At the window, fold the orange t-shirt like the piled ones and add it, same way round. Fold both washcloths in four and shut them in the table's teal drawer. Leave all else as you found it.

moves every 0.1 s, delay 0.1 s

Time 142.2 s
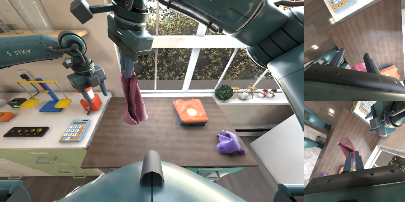C543 R482539321475596515435472571008e566512308 L443574334500600500561500580060e388518283 E500543

hold
hold
hold
hold
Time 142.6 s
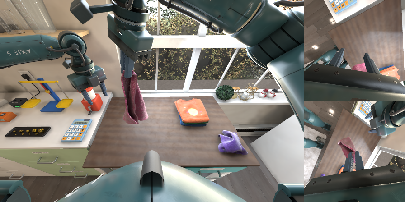C543 R482539321475596515435472571008e566512308 L443574334500600500561500580060e388519283 E500543

hold
hold
hold
hold
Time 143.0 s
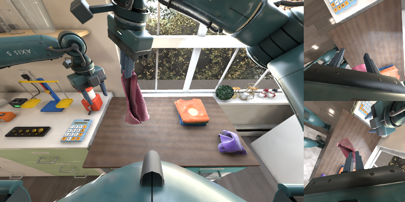C543 R482539321475596515435472571008e567512308 L443574334500600500561500580060e388519283 E500543

hold
hold
hold
hold
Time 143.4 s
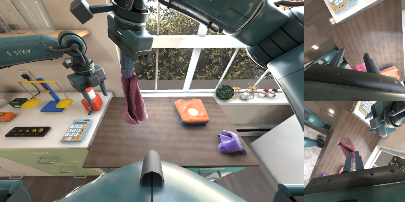C543 R482539321475596515435472571008e567512308 L443574334500600500561500580060e388519283 E500543

hold
hold
hold
hold
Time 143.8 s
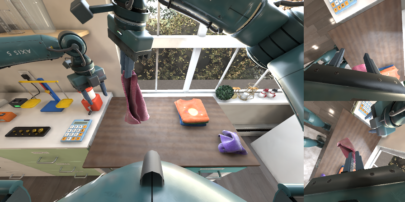C543 R482539321475596515435472571008e567512308 L443574334500600500561500580060e388519283 E500543

hold
hold
hold
hold
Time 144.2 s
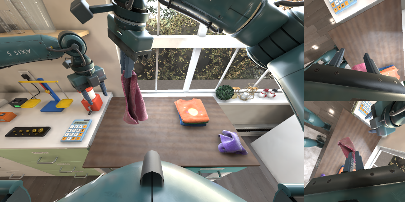C543 R482539321475596515435472571008e567512308 L443574334500600500561500580060e388519283 E500543

hold
hold
hold
hold
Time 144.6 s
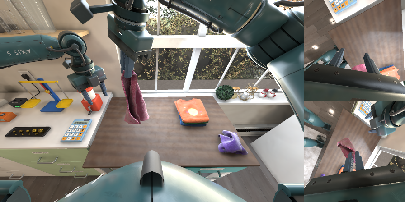C543 R482539321475596515435472571008e567512308 L443574334500600500561500580060e388519283 E500543

hold
hold
hold
R502501503498507501500 L498502501504506500500
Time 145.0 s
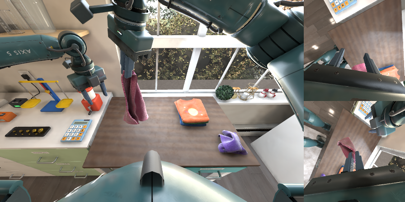C543 R482539321475596515435472571008e567512308 L443574334500600500561500580060e388519283 E500543

R503502505497513501500 L496504502509511500500
R504502506496516501500 L496504501511513499500
R504502506496516501500 L496504501511514499500
R504502506496516501500 L497504502511514500500
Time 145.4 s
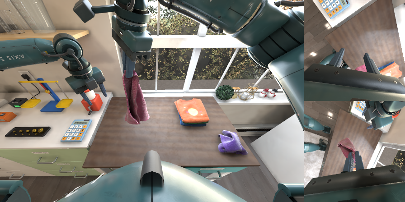C543 R483540323477596515450475583008e567512308 L442575335501599513572490568060e383521278 E500543

R504502506496516501500 L498504502511513500500
R504502506496516501500 L499503501510513500500
R504502506496516501500 L499503500510514500500
R504502506496516501500 L500503501511514500500
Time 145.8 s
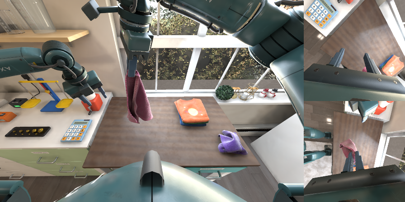C543 R485541326479597515471479594008e568512307 L441577335505596528584481550060e379524272 E500543

R504502506496516501500 L500503501511513499500
R504502506496516501500 L501502500510513499500
R505502506496516501500 L501502500510514500500
R505502506497516501500 L502502500511514500500
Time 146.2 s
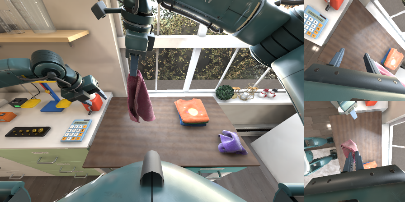C543 R487542329481597514495485599008e568512307 L441578336513590541592474528060e375528266 E500543

R504502506497516501500 L502502500511513499500
R503502506496516502500 L502501499511513499500
R504502506496516502500 L502501499511513500497
R504502506497516501500 L503501499510513500500
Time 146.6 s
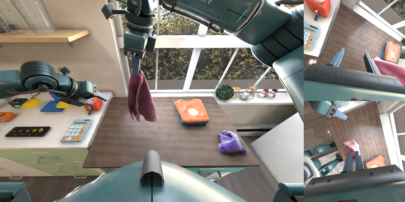C543 R488542331482597514517489598008e569512307 L442579335521584551596471507060e372532260 E500543

R504502506497516501500 L504501499510513500500
R504502506497516501500 L505501499511514499496
R504502506497516501500 L507500498511514499493
R504502506497516501500 L509500497510513500500
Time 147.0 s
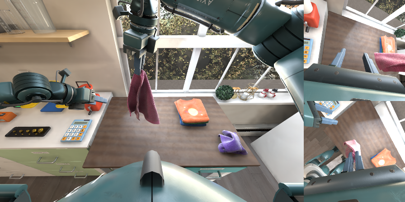C543 R490543334484598513543495590008e569511307 L444579335534574559594473480050e369536251 E500543

R504502506497516501500 L510500498511513500497
R504502506498516501500 L512500497511513499500
R504502506498516501500 L513500497510513499497
R504502506497516501500 L514500496510514500500
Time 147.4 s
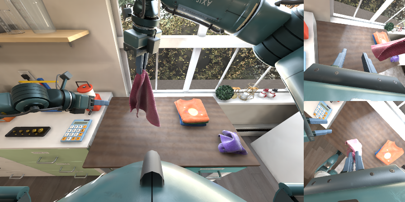C543 R492544337485598513563499577008e570511307 L448579334546564562588478458044e369538248 E500543

R504502506497516501500 L515500496511514500496
R504502506498516501500 L516500496511513499500
R504502506498516501500 L517499496511513499497
R504502506497516501500 L518499495510513500500
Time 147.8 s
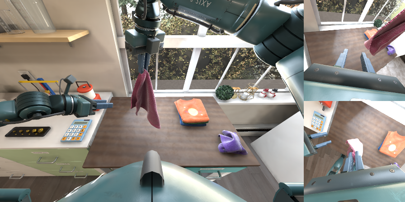C543 R493545339487598513578502562008e570511307 L454579332557555561579485440040e369538248 E500543

R504502506497516502500 L518500495510513500497
R504502506497516502500e501500500 L519500495511514499500e502497509
R504502505497515501500e500498499 L518499495510513499500
R502501503499509500500 L511499497506508500500
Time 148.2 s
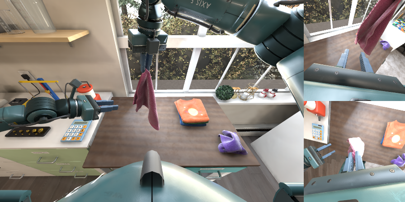C543 R495546342488599512592507538008e570511307 L463579330571544556563497422034e369538252 E500543

R501500501500503500500
R500500500 L501500499
hold
L500500500
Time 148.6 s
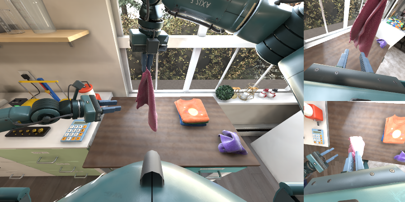C543 R496546342488599512594507533008e570510306 L465579329573542554559500420034e369538252 E500543

hold
hold
hold
hold
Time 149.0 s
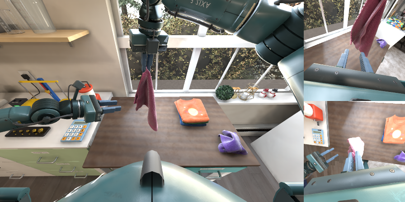C543 R496546342488599512594507533008e570510306 L465579329573542554559500420034e369538252 E500543

hold
hold
hold
hold
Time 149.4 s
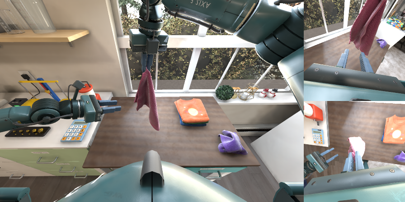C543 R496546342488599512594507533008e570510306 L465579329573542554559500420034e369538252 E500543

hold
hold
hold
hold
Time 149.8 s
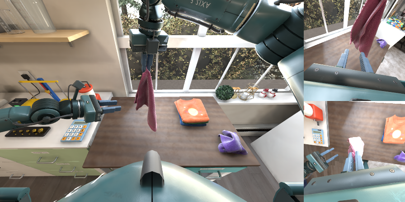C543 R496546342488599512594507533008e570510306 L465579329573542554559500420034e369538252 E500543

L505503507500499500500
L510505515500498500500
L512506518500497500500
L512506517500497500500
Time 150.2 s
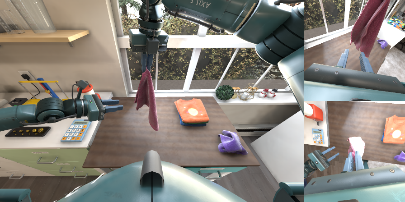C543 R496546342488599512594507533008e570510307 L467580333572542555561500420034e371538257 E500543

L511506516500497500500
L511506515500497500500
L511506514500497500500
L511506513500497500500
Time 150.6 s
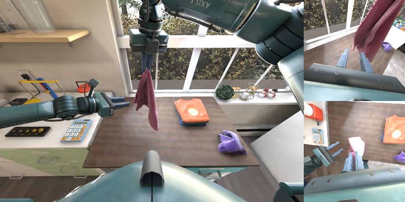C543 R496546342488599512594507533008e570510306 L473583340569542558564500424034e375544267 E500543

L511506513
L511507512
L511507511
L511507510e509505514
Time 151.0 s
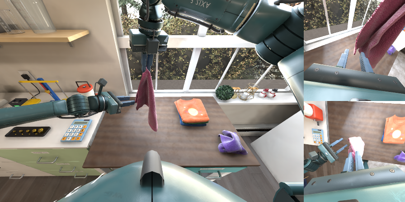C543 R496546342488599512594507533008e570510306 L477585345568542560566499425034e378547272 E500543

L511507510e510505514
L511507510e510507513
L511507509e509509511
L510507507e509508510
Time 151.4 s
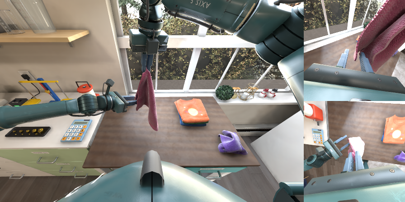C543 R496546342488599512594507533008e570510306 L483589350568542560566499425034e383551280 E500543

L506504504e506505506
L502501501e502501502
L500500500
hold
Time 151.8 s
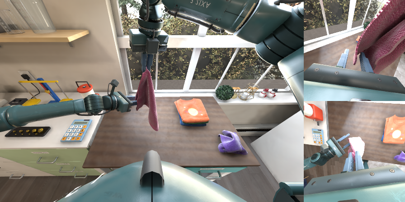C543 R496546342488599512594507533008e570510306 L485590352568542560566499425034e384552281 E500543

hold
hold
hold
hold
L500500501501500500491
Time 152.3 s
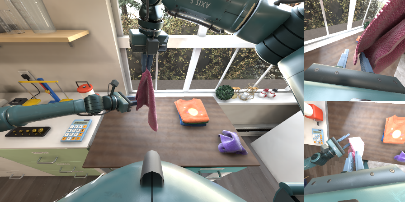C543 R496546342488599512594507533008e570510306 L485590352568542560566499425034e384552281 E500543

L501500501501500500483
hold
hold
hold
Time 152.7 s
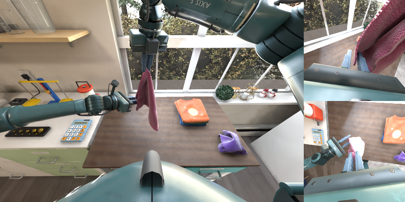C543 R496546342488599512594507533008e570510306 L485590352568542560566500425017e384552281 E500543

L500500500499500500492
hold
L501500501
hold
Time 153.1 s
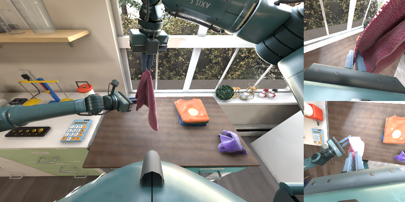C543 R496546342488599512594507533008e570510306 L485590352568542560566499425008e384552282 E500543

L500500501501500500495
hold
hold
hold
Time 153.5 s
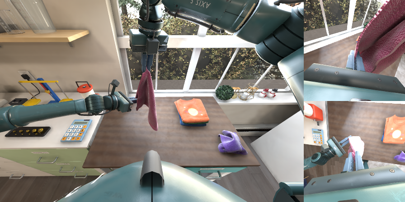C543 R496546342488599512594507533008e570510306 L485590352568542560566500425003e385553281 E500543

hold
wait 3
R500502499500496500500 L490496497498503505500
R499505498501492501500 L480492495496507509500
R499505498501491501500e504504501 L477490495496508509500e494448496
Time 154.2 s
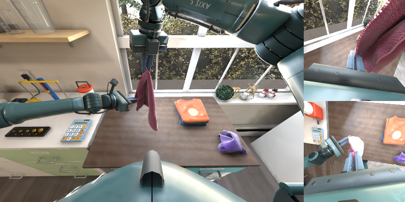C543 R496547342488599512593507537008e570511306 L483589351568546557564502423003e384549281 E500543

R499505498501492500500e503505501 L479491496497506508500
R498506497501491500500 L480492496497506507500e498466493
R498507497502489501500 L480492496497507508500e497478491
R498508497502487501500 L480491494497508509500
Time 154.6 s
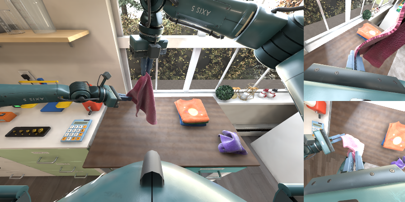C543 R495550341485598512585507552008e572514307 L472585350567558547554505416003e381528278 E500543

R498509497502486501500 L481490492496509510500
R497509497502486501500 L480490492496509510500
R498510496502485501500 L481491493496509509500
R498510496502484501500 L483491493496509509500
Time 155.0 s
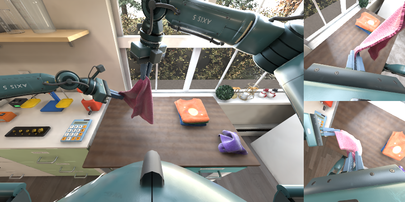C543 R494553340481598511574507567008e574516308 L464581346563568536544507410003e379528274 E500543

R498510496502484501500 L484491493496509510500
R497509496502484502500 L485492493497508510500
R498510495502484501500 L486492493497507509500
R498510496502484501500 L486492494497507508500
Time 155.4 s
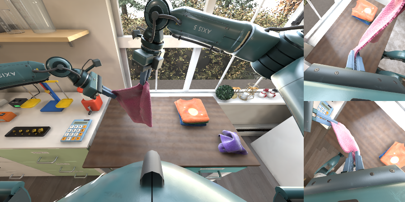C543 R493558337477597508553505585008e576521309 L457577343556579524530508405003e378525272 E500543

R497510496502485501500 L487492494497507508500
R498510496502485501500 L487492493497507508500
R498510496502485501500 L488492492497507508500
R498509496502485501500 L489492492497507508500e503489501
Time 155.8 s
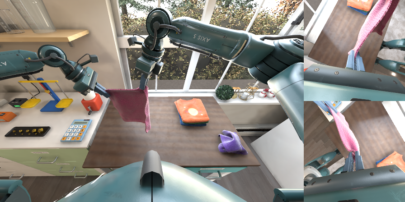C543 R492563336474596505532504595008e577525309 L451573340548586515519506402003e379523272 E500543

R498509496502486501500 L489493492497507508500
R499509496502487501500 L490493492497507508500
R499508497501488501500 L490493491497507508500
R499507497501488501500 L491493491497507508500
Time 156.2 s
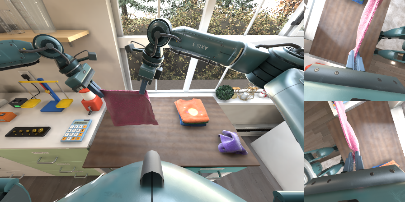C543 R491567334471596502512501599008e578529310 L447570336539592506508504400003e380519273 E500543

R499507497501489500500 L492493491497506508500
R500505498501492500500 L494494493497506507500
R501503499501496500500 L496496496
L498499499499501502500
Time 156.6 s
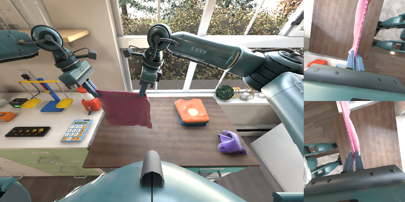C543 R490569333470595500500500600008e578531310 L445568333530595500500500400003e382517274 E500543

hold
hold
hold
hold
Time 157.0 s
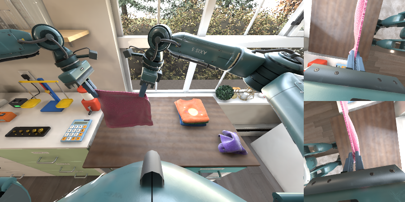C543 R490569333470595500499500600008e578531310 L445568333529596500500500400003e382517274 E500543

hold
hold
hold
hold
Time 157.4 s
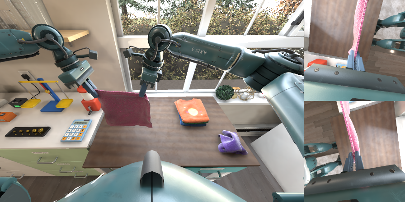C543 R490569333470595500499500600008e578531310 L445568333529596500500500400003e382517274 E500543

hold
hold
hold
hold
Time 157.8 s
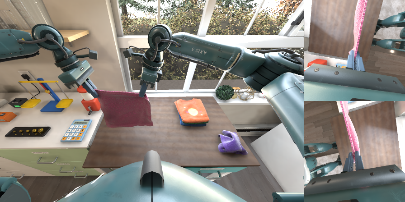C543 R490569333470595500499500600008e578531310 L445568333529596500500500400003e382517274 E500543

hold
hold
hold
hold
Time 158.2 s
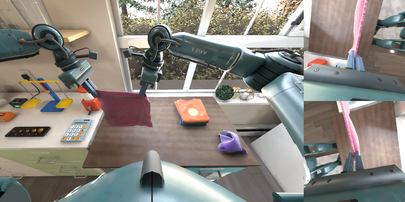C543 R490569333470595500499500600008e578531310 L445568333529596500500500400003e382517274 E500543

hold
hold
hold
hold
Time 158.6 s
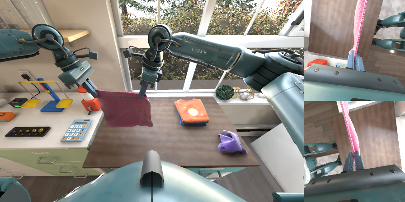C543 R490569333470595500499500600008e578531310 L445568333529596500500500400003e382517274 E500543

hold
hold
hold
hold
